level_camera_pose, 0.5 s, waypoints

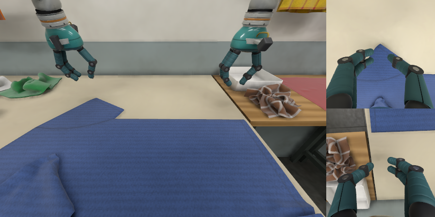R 232 171 399, -1 100 0, -100 -1 -1, 31, tips 0 -25 146, 12 24 147, -12 24 147. L -273 166 435, 1 98 21, 100 -2 1, 31, tips 0 25 146, 12 -23 147, -12 -24 147. Base. Head 0 35. Camera 1058, 0 58 81, 100 0 0
R558543350499600500400499499031t500500500i500500500m500500500 L432542359501598521600498501031t500500500i500500500m500500500 B500500500 E500500

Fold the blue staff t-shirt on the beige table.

B518500500
